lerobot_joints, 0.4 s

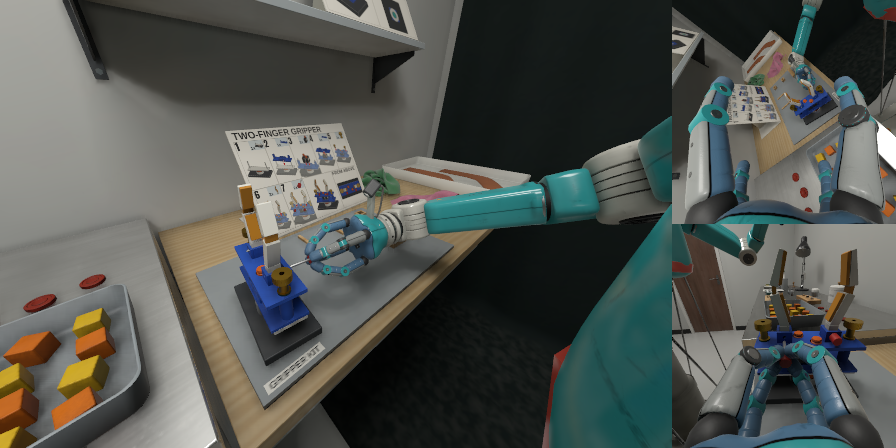R joints 9 56 -36 94 -26 56 -157, 370 -223 981, 16 99 -3, 69 -13 -71, 7, tips 0 -8 123, 10 0 123, 0 12 123, -10 0 123. L joints 51 42 -16 111 -75 77 -114, 419 93 1265, 1 -89 -46, -100 -1 0, 126, tips 0 73 123, 73 0 123, 0 -73 123, -73 0 123. Torso joints 561. Base. Head -42 28. Camera 144 -61 1184, 66 -59 -47, -67 -74 0
{"right_j1.pos": 9.0, "right_j2.pos": 56.1, "right_j3.pos": -35.8, "right_j4.pos": 93.6, "right_j5.pos": -25.8, "right_j6.pos": 56.4, "right_j7.pos": -157.0, "right_grip.pos": 5, "right_thumb_x.pos": 0.0, "right_thumb_y.pos": -8.1, "right_thumb_z.pos": 123.0, "right_index_x.pos": 9.8, "right_index_y.pos": 0.0, "right_index_z.pos": 123.2, "right_middle_x.pos": 0.0, "right_middle_y.pos": 12.1, "right_middle_z.pos": 123.0, "right_ring_x.pos": -10.1, "right_ring_y.pos": 0.0, "right_ring_z.pos": 122.6, "left_j1.pos": 51.0, "left_j2.pos": 42.4, "left_j3.pos": -15.6, "left_j4.pos": 111.2, "left_j5.pos": -75.3, "left_j6.pos": 76.6, "left_j7.pos": -113.9, "left_grip.pos": 100, "left_thumb_x.pos": 0.0, "left_thumb_y.pos": 72.7, "left_thumb_z.pos": 123.1, "left_index_x.pos": 72.8, "left_index_y.pos": 0.0, "left_index_z.pos": 123.1, "left_middle_x.pos": 0.0, "left_middle_y.pos": -72.8, "left_middle_z.pos": 123.1, "left_ring_x.pos": -72.8, "left_ring_y.pos": 0.0, "left_ring_z.pos": 123.1, "t1.pos": 561.3, "forward.pos": 0.0, "left.pos": 0.0, "turn_left.pos": 0.0, "pan.pos": -42.0, "tilt.pos": 27.9}

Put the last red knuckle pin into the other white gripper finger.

{"right_j1.pos": 9.3, "right_j2.pos": 55.7, "right_j3.pos": -36.1, "right_j4.pos": 93.9, "right_j5.pos": -26.2, "right_j6.pos": 55.7, "right_j7.pos": -156.7, "right_grip.pos": 0, "right_thumb_x.pos": 0.0, "right_thumb_y.pos": 8.2, "right_thumb_z.pos": 112.4, "right_index_x.pos": -14.2, "right_index_y.pos": 2.0, "right_index_z.pos": 106.2, "right_middle_x.pos": 0.0, "right_middle_y.pos": -12.1, "right_middle_z.pos": 106.9, "right_ring_x.pos": 11.9, "right_ring_y.pos": 2.0, "right_ring_z.pos": 107.6, "left_j1.pos": 51.0, "left_j2.pos": 42.4, "left_j3.pos": -15.6, "left_j4.pos": 111.2, "left_j5.pos": -75.3, "left_j6.pos": 76.6, "left_j7.pos": -113.9, "left_grip.pos": 100, "left_thumb_x.pos": 0.0, "left_thumb_y.pos": 72.7, "left_thumb_z.pos": 123.1, "left_index_x.pos": 72.8, "left_index_y.pos": 0.0, "left_index_z.pos": 123.1, "left_middle_x.pos": 0.0, "left_middle_y.pos": -72.8, "left_middle_z.pos": 123.1, "left_ring_x.pos": -72.8, "left_ring_y.pos": 0.0, "left_ring_z.pos": 123.1, "t1.pos": 561.3, "forward.pos": 0.2, "left.pos": 0.0, "turn_left.pos": 0.0, "pan.pos": -42.0, "tilt.pos": 27.9}
